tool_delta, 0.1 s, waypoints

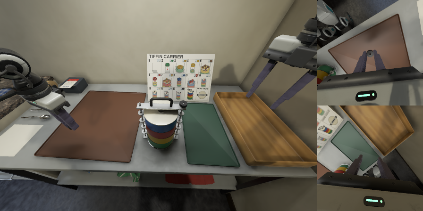R 339 229 260, 0 100 0, 60 0 -80, 60. L -361 367 252, 0 100 0, -94 0 35, 26. Base. Head 0 45. Camera 502, 0 71 71, 100 0 0

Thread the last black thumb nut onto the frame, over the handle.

R500500500500500499500 L489477487501500477495 B500500500 E501498
